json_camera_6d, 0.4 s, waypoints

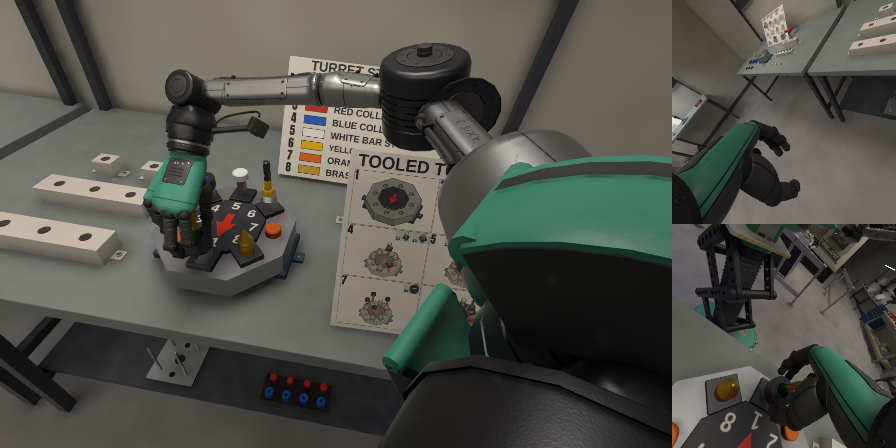R -227 23 539, -9 73 68, -16 66 -73, 44, tips 15 17 124, 23 76 126, 6 76 126, -10 40 65, -21 39 60. L -592 227 10, -7 76 65, 78 45 -43, 43, tips 15 -17 125, 24 -76 125, 6 -76 125, -10 -41 66, -22 -39 59. Base. Head -51 38. Camera 512, 8 -75 -66
{"right": {"position": [-0.227, 0.023, 0.539], "rotation": [0.983, 0.175, -0.063, -0.165, 0.662, -0.731], "gripper": 0.044, "thumb": [0.015, 0.017, 0.124], "index": [0.023, 0.076, 0.126], "middle": [0.006, 0.076, 0.126], "ring": [-0.010, 0.040, 0.065], "little": [-0.021, 0.039, 0.060]}, "left": {"position": [-0.592, 0.227, 0.010], "rotation": [0.616, -0.477, 0.627, 0.784, 0.447, -0.431], "gripper": 0.043, "thumb": [0.015, -0.017, 0.125], "index": [0.024, -0.076, 0.125], "middle": [0.006, -0.076, 0.125], "ring": [-0.010, -0.041, 0.066], "little": [-0.022, -0.039, 0.059]}, "base": [0.000, 0.000, 0.000], "head": [-0.894, 0.664]}

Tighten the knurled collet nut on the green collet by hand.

{"right": {"position": [-0.226, 0.022, 0.539], "rotation": [0.758, -0.387, 0.525, 0.646, 0.551, -0.527], "gripper": 0.043, "thumb": [0.015, 0.018, 0.124], "index": [0.023, 0.076, 0.126], "middle": [0.006, 0.076, 0.126], "ring": [-0.010, 0.040, 0.065], "little": [-0.021, 0.039, 0.059]}, "left": {"position": [-0.592, 0.227, 0.010], "rotation": [0.617, -0.477, 0.626, 0.784, 0.447, -0.432], "gripper": 0.043, "thumb": [0.015, -0.017, 0.125], "index": [0.024, -0.076, 0.125], "middle": [0.006, -0.076, 0.125], "ring": [-0.010, -0.041, 0.066], "little": [-0.021, -0.039, 0.059]}, "base": [0.000, 0.000, 0.000], "head": [-0.894, 0.664]}
